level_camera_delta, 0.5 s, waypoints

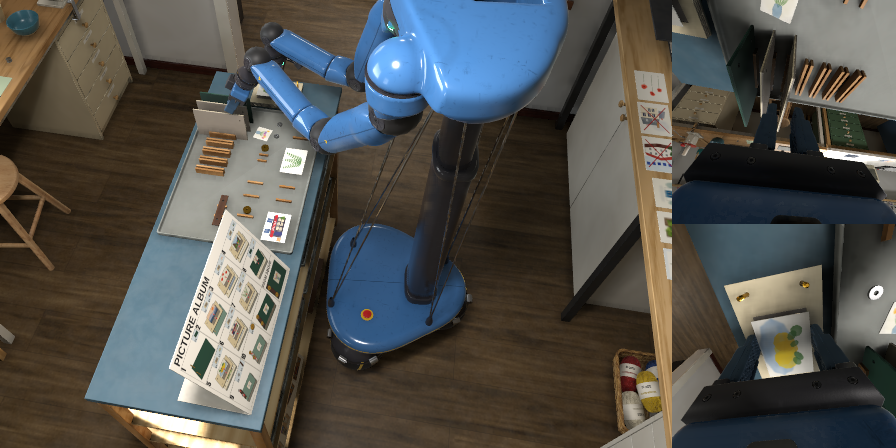R -192 1465 1496, 0 100 0, -15 0 -99, 71. L -317 1353 1304, -46 88 8, -17 0 -99, 22. Base. Camera 1510, 0 84 54, 100 -1 0

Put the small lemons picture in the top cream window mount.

R499512501501499500498 L500500500 B500500500
